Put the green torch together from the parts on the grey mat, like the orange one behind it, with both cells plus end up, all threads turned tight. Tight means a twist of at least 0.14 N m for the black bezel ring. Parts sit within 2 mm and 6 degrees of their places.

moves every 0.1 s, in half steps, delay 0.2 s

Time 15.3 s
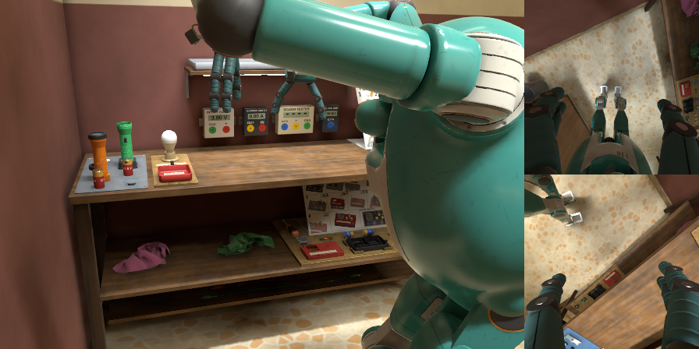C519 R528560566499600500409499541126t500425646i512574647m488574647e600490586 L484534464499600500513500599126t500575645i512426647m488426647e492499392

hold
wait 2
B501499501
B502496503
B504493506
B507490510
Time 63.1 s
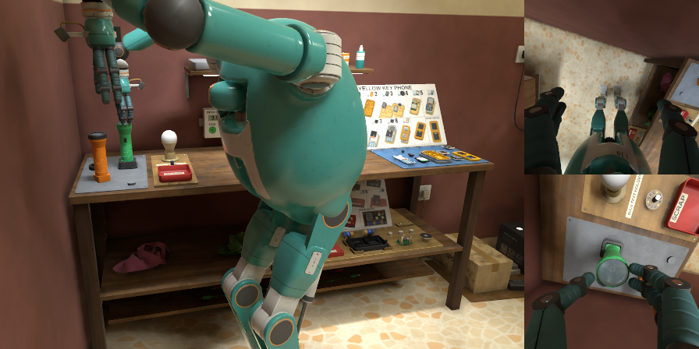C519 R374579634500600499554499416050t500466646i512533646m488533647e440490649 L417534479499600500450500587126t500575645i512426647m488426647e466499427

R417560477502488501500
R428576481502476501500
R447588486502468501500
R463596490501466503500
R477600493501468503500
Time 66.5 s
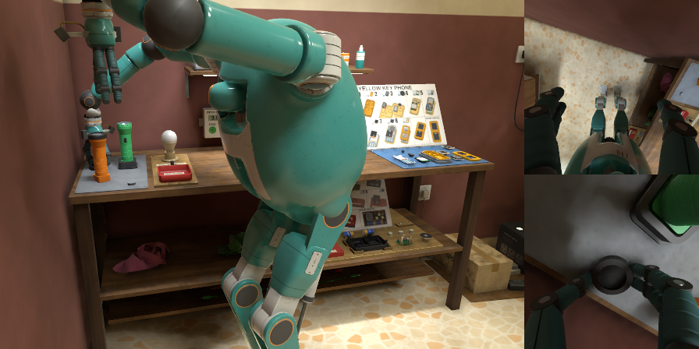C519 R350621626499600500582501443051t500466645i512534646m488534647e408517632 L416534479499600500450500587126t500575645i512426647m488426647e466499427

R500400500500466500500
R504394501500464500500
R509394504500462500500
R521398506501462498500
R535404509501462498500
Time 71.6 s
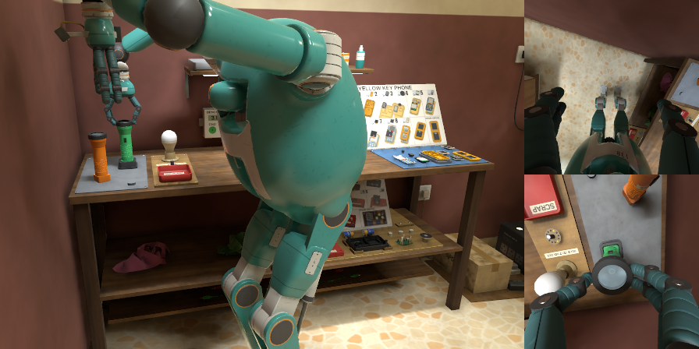C519 R376583634501600500400501493050t500466645i512533646m488533647e438487647 L417534479499600500450500587126t500575645i512426647m488426647e466499427

R498502499500590500500
R500502500499588502500
R499502502497588501500
R499502502498590499500
R498502499498590499500
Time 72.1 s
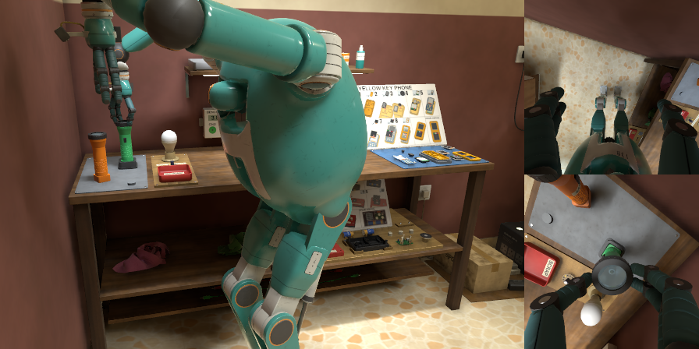C519 R376583633500600500428500569050t500466645i512533646m488533647e438485646 L417534479499600500450500587126t500575645i512426647m488426647e466499427

R500502500500588500500
R499502502500588500500
R499502502498590499500
R500502500498590499500
R500502500500590500500
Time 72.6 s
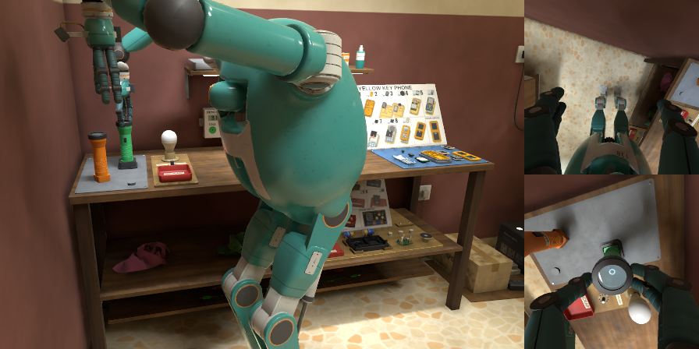C519 R376583633500600500502500600050t500466645i512533646m488533647e437484645 L417534479499600500450500587126t500575645i512426647m488426647e466499427

R500502500500590500500
R499502502498588499500
R499502502498582499500
R500502500500552500500
R500502500500520500500
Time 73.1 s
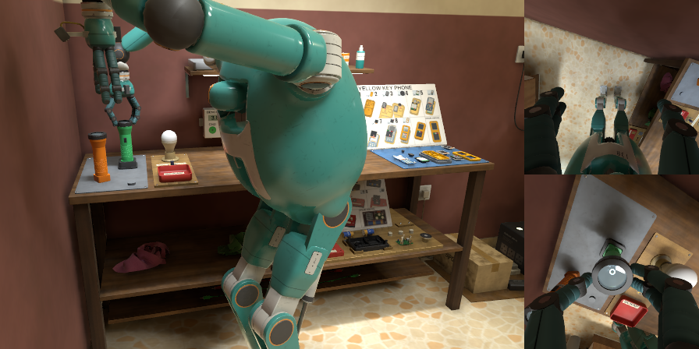C519 R376583633500600500576500565050t500466645i512533646m488533647e437483644 L417534479499600500450500587126t500575645i512426647m488426647e466499427

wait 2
Rt500507499i500494499m500494499
Rt500501500i500499500m500499500
R500502500500496500500t500499500i500502500m500502500
R500502500500484500500t500498500i500503500m500503500
R500502500499448502500t500497500i500503500m500503500
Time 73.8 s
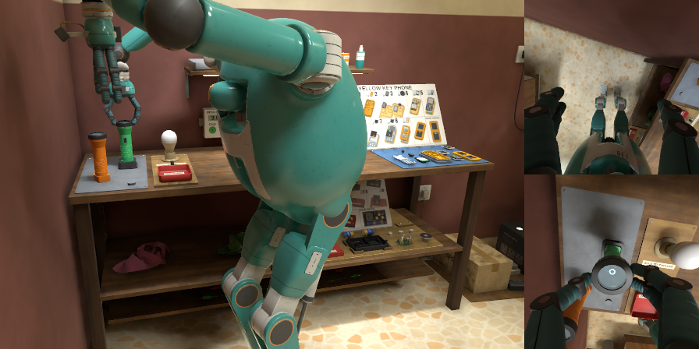C519 R376583633500600500589500545052t500465646i512533646m488534647e436483644 L417534479499600500450500587126t500575645i512426647m488426647e466499427

R500500500499410502500t500498500
R499498502502392501500m500502500
R499500502502388501500m500501500
R500500500502388501500
R500500500502388501500
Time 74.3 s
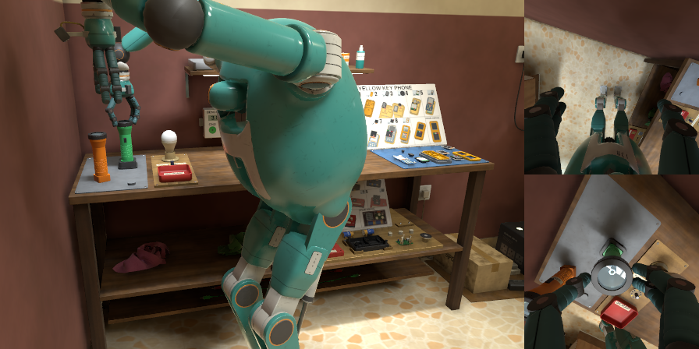C519 R376583633500600500550500587058t500462646i512537646m488537647e437483644 L417534479499600500450500587126t500575645i512426647m488426647e466499427

R500500500502388501500
R500500500500388500500
R501500498500388500500
R500500500502388501500
R500500500502388501500e503510508
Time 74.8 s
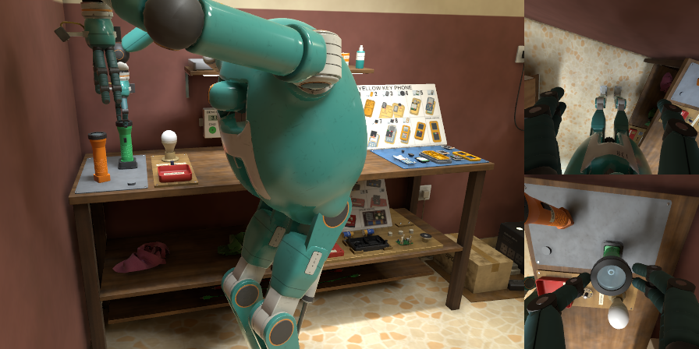C519 R376583634500600500450501586058t500462646i512537646m488537647e437484645 L417534479499600500450500587126t500575645i512426647m488426647e466498427

R500500500502388501500
R500500500502388501500
R500500500502388501500
R500500500500388500500
R500500500500388500500
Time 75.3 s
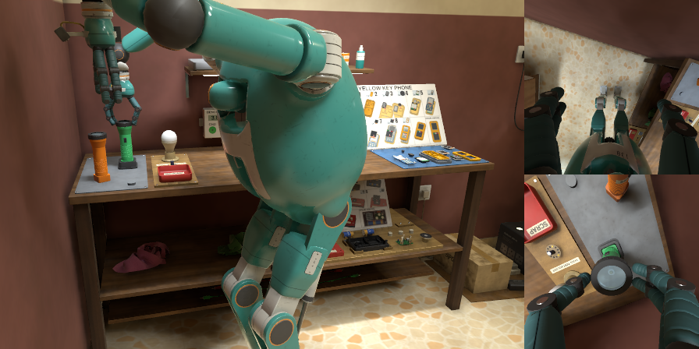C519 R376583633500600500400500500058t500462646i512537646m488537647e438486647 L417534479499600500450500587126t500575645i512426647m488426647e466498427

R500500500502390501500
R500500500502390501500
R500500500502388501500
R500500500502388501500
R500500500502388501500
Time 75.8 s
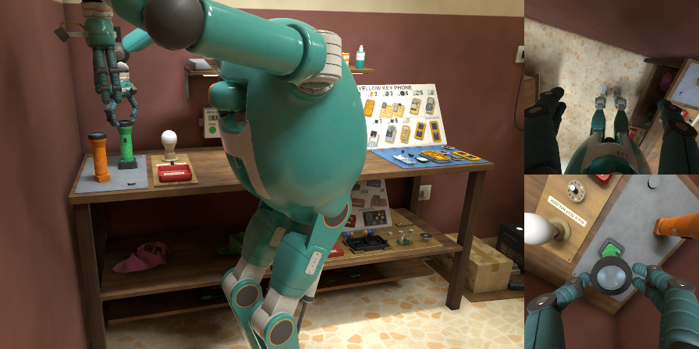C519 R376583633500600500450500414058t500462646i512537646m488537647e438486647 L417534479499600500450500587126t500575645i512426647m488426647e466498427

R500500500502388501500
R500500500502388501500e504508506
R500500500502388501500
R500500500502388501500
R500500500503388499500
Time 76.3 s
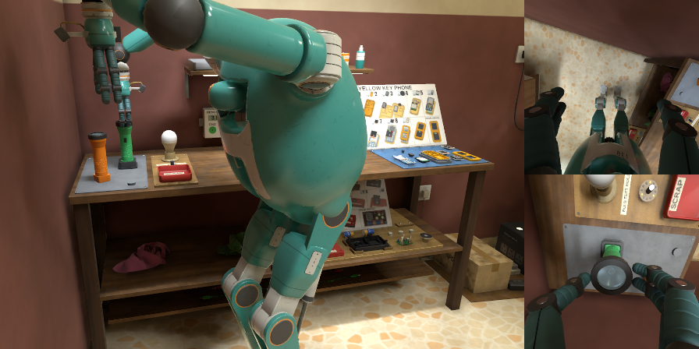C519 R376583633499600500550501413058t500462646i512537646m488537647e439487648 L417534479499600500450500587126t500575645i512426647m488426647e466498427

R500500500503388499500
R500500500500396500500
R499500502500436500500
R499500502500476500500
hold
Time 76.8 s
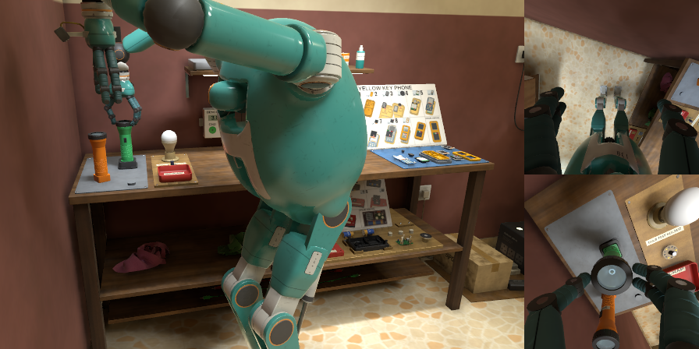C519 R376583633500600500600500497058t500462646i512537646m488537647e439488648 L416534479499600500450500587126t500575645i512426647m488426647e466498427

hold
Rt500504500i500496500m500496500
R500500500500502500500t500505500i500495500m500495500
R500500500500508500500t500505500i500495500m500495500
R500500500500520500500t500500499i500499500m500499500
R500500500500556500500t500506499i500497499m500496499
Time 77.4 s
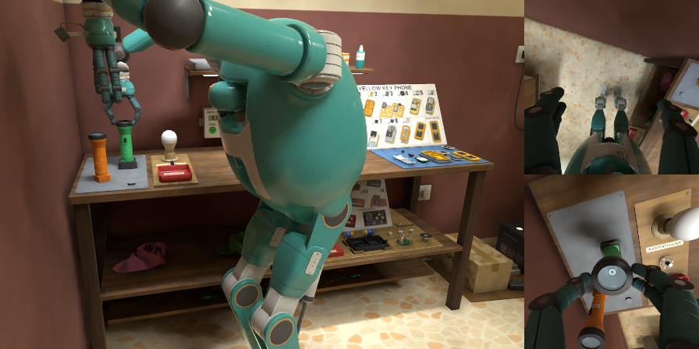C519 R376583634500600500600500508054t500464646i512535646m488535647e439488648 L417534479499600500450500587126t500575645i512426647m488426647e466498427

R500500500500590500500t500511498i500492499m500492499
R500500500498606499500t500516497i500489498m500489498
R501500498498612499500m500489498
R501500498500612500500t500515497i500488498m500488498e502502501
R501500498500612500500
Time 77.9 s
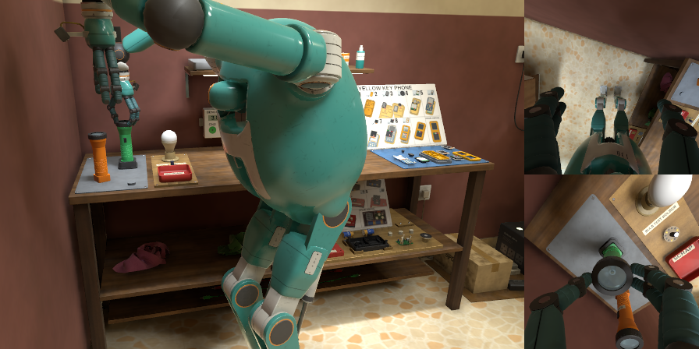C519 R376583634500600500587500450051t500466645i512533646m488534647e439487648 L417534479499600500450500587126t500575645i512426647m488426647e466498427

R500500500498612499500
R500500500498610499500
R498500499498610499500
R498500499497612501500
R500500500497612501500
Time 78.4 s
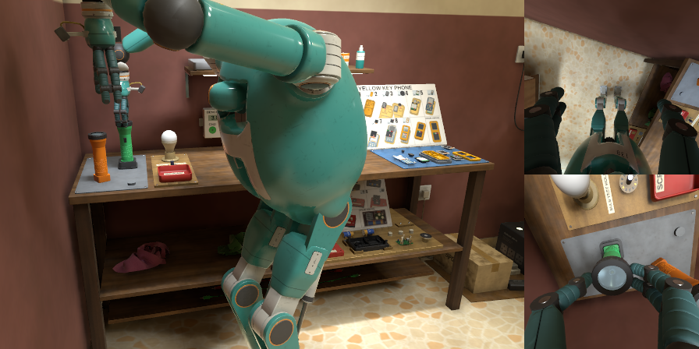C519 R376583634500600501501501400050t500466645i512533646m488533647e438487647 L417534479499600500450500587126t500575645i512426647m488426647e466499427

R500500500498612499500
R499500497498612499500
R498500499498612499500
R500500500498610499500
R500500500499610502500e501500503
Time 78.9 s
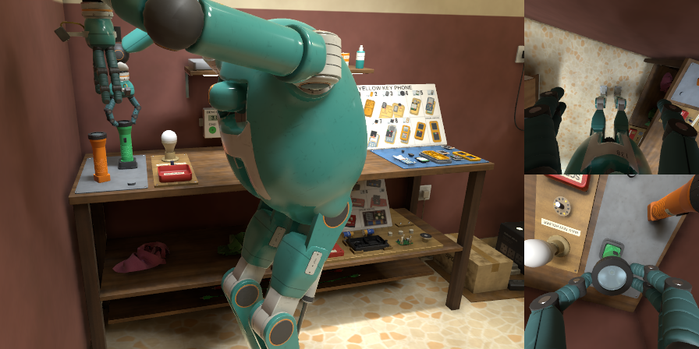C519 R376583633501600501414501449050t500466645i512533646m488533647e437486646 L417534479499600500450500587126t500575645i512426647m488426647e466499427

R500500500499612502500
R500500500498612499500
R499500502498612499500
R499500502500612500500
R500500500500610500500
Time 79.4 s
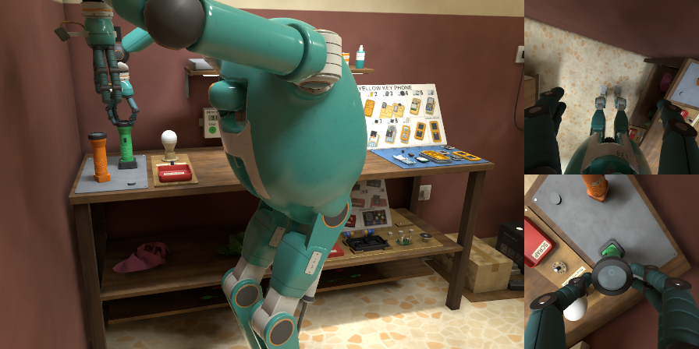C519 R376583633501600500412501548050t500466645i512533646m488533647e437485646 L417534479499600500450500587126t500575645i512426647m488426647e466498428

R500500500500610500500
R500500500498612499500
R500500500498612499500
R500502500500612500500
R500502500500610500500
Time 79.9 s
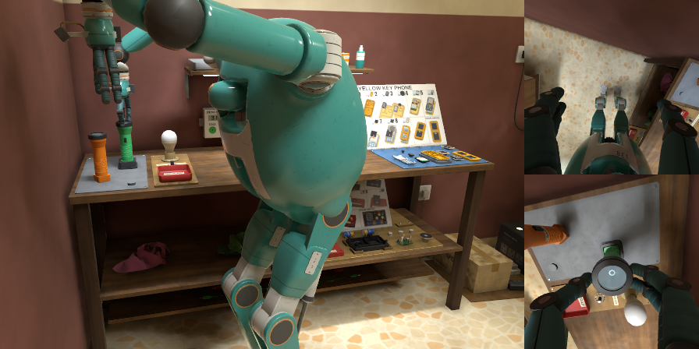C519 R376583633501600499497501600050t500466645i512533646m488533647e437484645 L417534479499600500450500587126t500575645i512426647m488426647e466498428

R502500501498610499500
R502500501498604499500
R500502500500566500500
R500502500500524500500
hold
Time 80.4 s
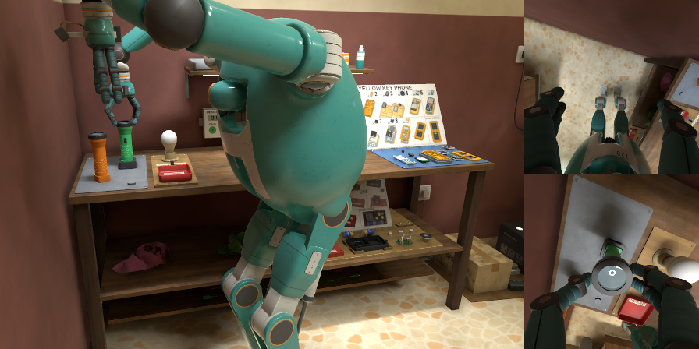C519 R376583633500600500583500555050t500466645i512533646m488533647e436482644 L416534479499600500450500587126t500575645i512426647m488426647e466498428

hold
Rt500508499i500494499m500494499
Rt500499500i500499500m500499500
R500500500500496500500t500499500i500502500m500502500
R500500500500486500500t500498500i500503500m500503500
R500500500500450500500t500498500i500504500m500504500
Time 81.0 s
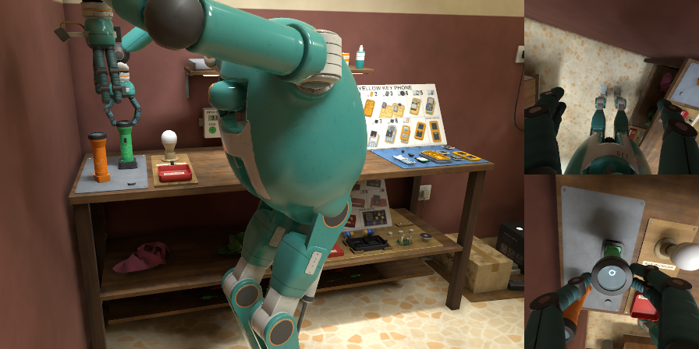C519 R376583633500600500589500546052t500464646i512533647m488534647e436482644 L417534479499600500450500587126t500575645i512426647m488426647e466498427

R500502500502414501500e505510508
R500500500502398501500
R499500497500394500500
R500500500500392500500
R500500500501392503500
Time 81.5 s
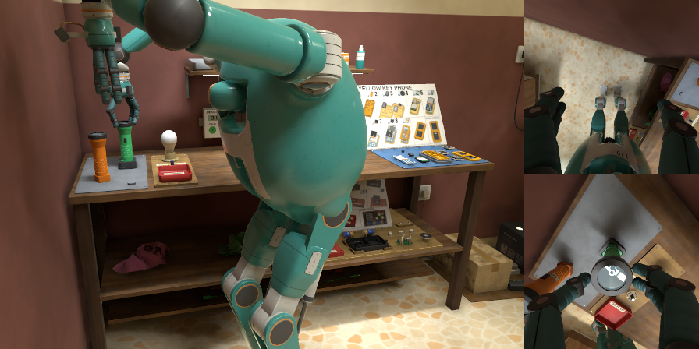C519 R376583633500600500543500590058t500462646i512537646m488538647e437484645 L417534479499600500450500587126t500575645i512426647m488426647e466499427

R499500502501392503500
R500500500502392501500
R500500500503394499500
R500500500500394500500
R500500500500392500500
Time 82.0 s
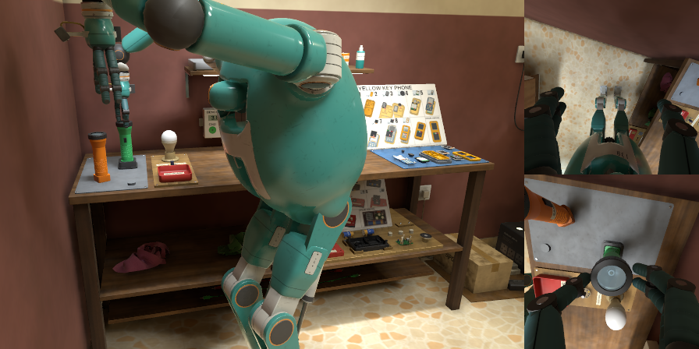C519 R376583633500600500446500584058t500462646i512537646m488538647e437485645 L417534479499600500450500587126t500575645i512426647m488426647e466498427

R500500500502392501500
R500500500502392501500
R500500500502394501500
R500500500502394501500
R500500500500392500500e504510506
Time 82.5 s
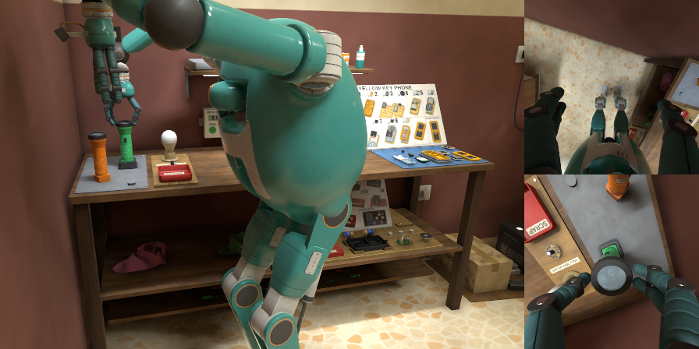C519 R376583633500600500400500500058t500462646i512537646m488538647e437485646 L417534479499600500450500587126t500575645i512426647m488426647e466498427

R500500500500392500500
R498500499502392501500
R500500500502394501500
R500500500502394501500
R500500500502392501500
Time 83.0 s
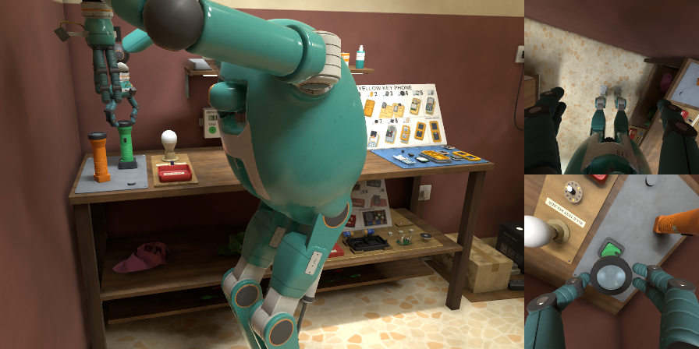C519 R376583633500600500446500416058t500462646i512537646m488538647e438487647 L417534479499600500450500587126t500575645i512426647m488426647e466499427

R500500500502400501500
R500500500500438500500
R500500500500476500500
hold
hold
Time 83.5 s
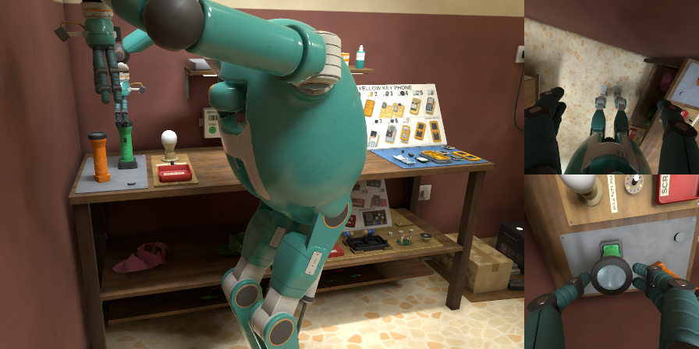C519 R376583633500600500521500402058t500462646i512537646m488538647e438487647 L417534479499600500450500587126t500575645i512426647m488426647e466499427

Rt500504500i500496500m500496500
R500500500500502500500t500505500i500495500m500495500
R500500500500508500500t500505500i500495500m500495500
R500500500500520500500t500499500i500499500m500495500
R500500500500552500500t500503500i500498500m500498500
R500500500498586499500t500510498i500494499m500495499
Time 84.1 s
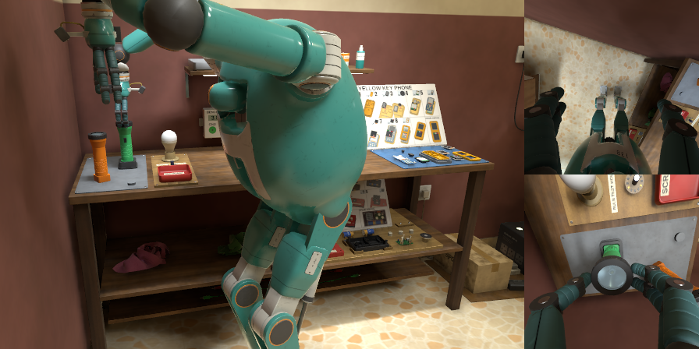C519 R376583633500600500517501402053t500464646i512534647m488534647e438487647 L417534479499600500450500587126t500575645i512426647m488426647e466499427

R500500500498600499500t500516496i500490498m500491498
R500502500498604499500t500516496i500489498m500489498
R501500498498604499500i500488498m500488498e499502502
R500500500498604499500t500515497
R498500499500604500500
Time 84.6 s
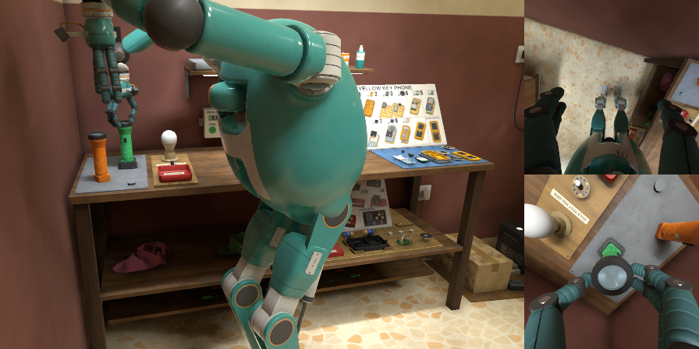C519 R376583634500600500440500420051t500466645i512534646m488534647e438486647 L417534479499600500450500587126t500575645i512426647m488426647e466499427

R500500500500604500500
R500500500498604499500
R500500500498606499500
R500500500498604499500
R500500500498604499500
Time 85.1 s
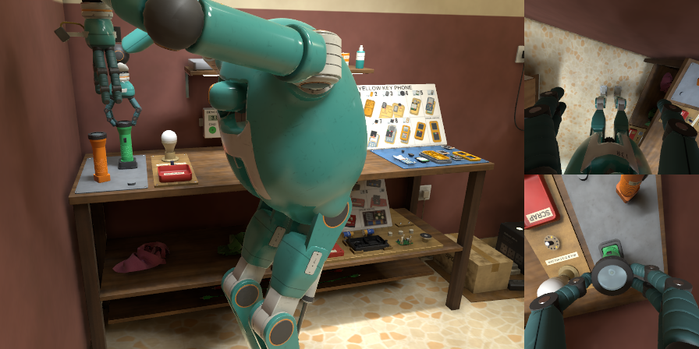C519 R376583633501600500400501505050t500466645i512533646m488533647e437486646 L417534479499600500450500587126t500575645i512426647m488426647e466499427

R500500500500604500500
R500500500500604500500
R500500500498604499500
R500502500498606499500
R500502500498604499500e500500500
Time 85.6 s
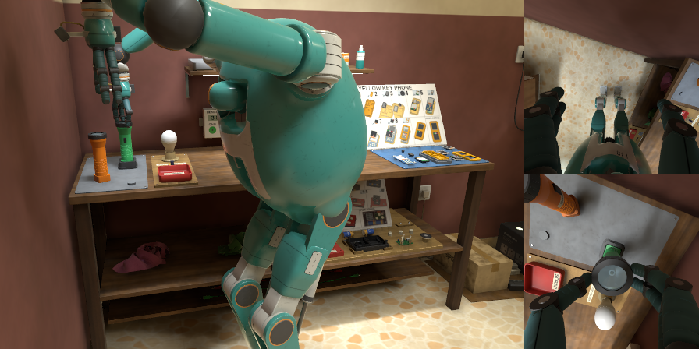C519 R376583633500600500448500585051t500466645i512533646m488533647e437485645 L417534479499600500450500587126t500575645i512426647m488426647e466499427

R500500500498602499500
R500502500498592499500
R500502500500580500500
R500500500500564500500
R500500500498548499500
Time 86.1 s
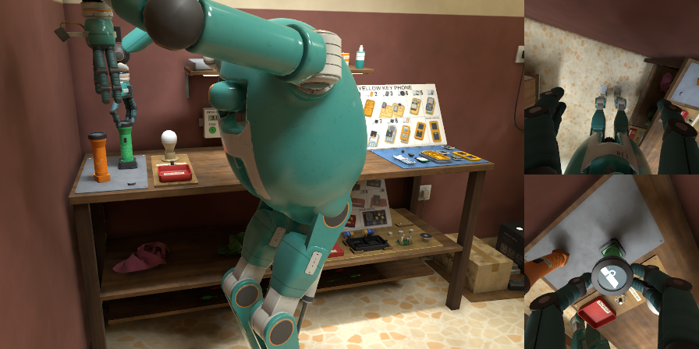C519 R376584634500600500535500594050t500466645i512533646m488533647e436484645 L417534479499600500450500587126t500575645i512426647m488426647e466499427

R500500500497536501500
R500502500499528502500
R500502500500522500500
R501500498498516499500
R501500498498510499500
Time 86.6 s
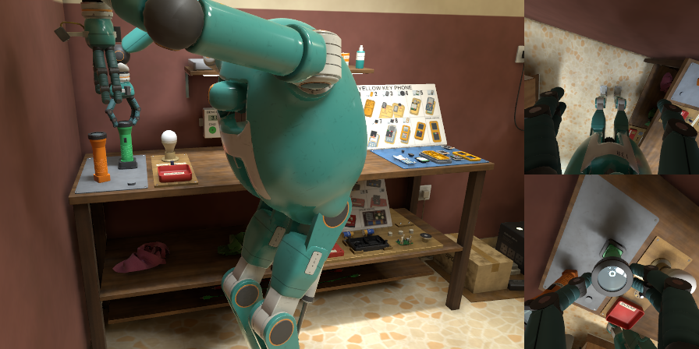C519 R376584634499600500567500574050t500466645i512533646m488533647e436483644 L417534479499600500450500587126t500575645i512426647m488426647e466499427

R500500500500498500500
hold
hold
hold
hold
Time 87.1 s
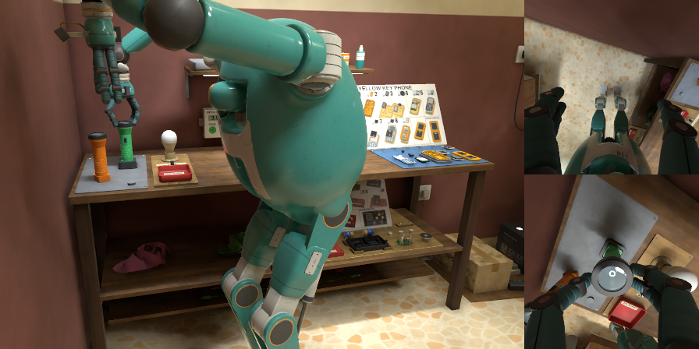C519 R376584633500600500568500573050t500466645i512533646m488533647e436483644 L417534479499600500450500587126t500575645i512426647m488426647e466499427

Rt500510498i500492499m500491499
Rt500503500i500498500m500497500
Rt500499500i500501500m500501500
Rt500498500i500502500m500502500
Rt500497500i500503500m500503500
Rt500496500i500505500m500504500
Rt500493500i500507500m500507500
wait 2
Rt500499500m500501500
hold
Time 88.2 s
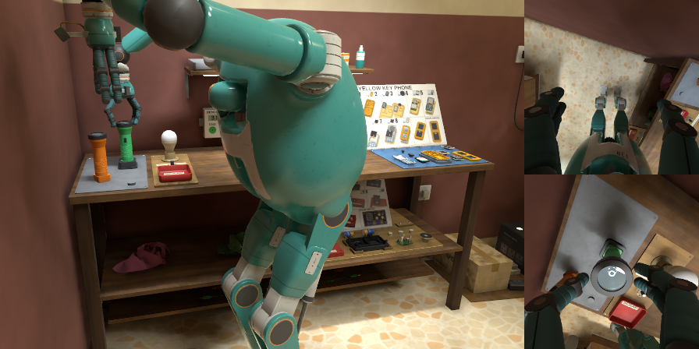C519 R376584633500600500569500572065t500458646i512540647m488541647e436483644 L417534479499600500450500587126t500575645i512426647m488426647e466499427

hold
R500496500
R500476500
R503452497
R518432487
R533426476
R551436462
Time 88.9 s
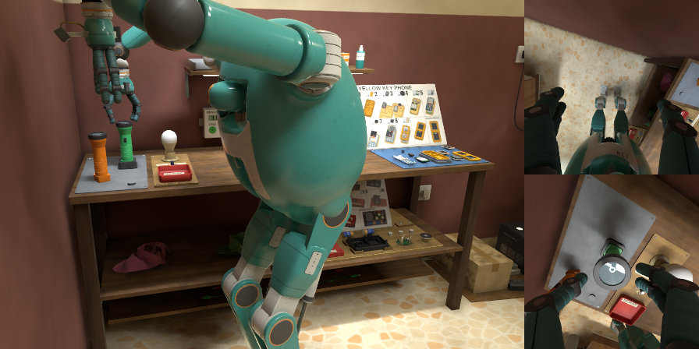C519 R376578633500600500569501572068t500457646i512541647m488542647e438481644 L416534479499600500450500587126t500575645i512426647m488426647e466499427

R560452455
R557466458501500498500
R542476469
R522488483
hold
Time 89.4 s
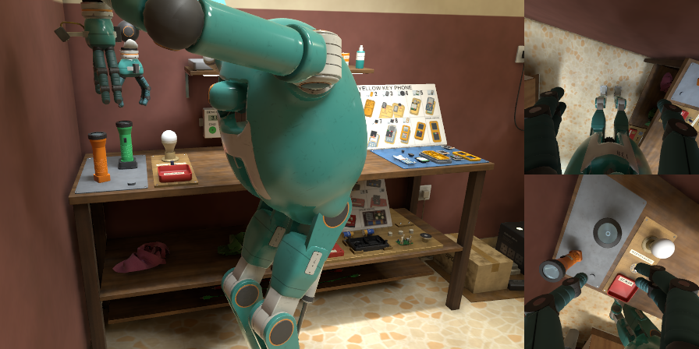C519 R389563624499600500569500572068t500457646i512541647m488542647e452469640 L417534479499600500450500587126t500575645i512426647m488426647e466499427

R500500500
hold
hold
hold
hold
